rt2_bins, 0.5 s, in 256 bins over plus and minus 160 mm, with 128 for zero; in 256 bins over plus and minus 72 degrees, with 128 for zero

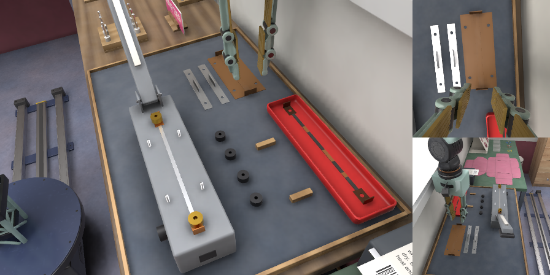R 790 -273 866, -1 0 -100, 98 -21 -1, 42. Camera 562 -781 1245, 16 67 -72, 94 -33 -11

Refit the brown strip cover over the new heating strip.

0 128 128 112 128 129 146 195
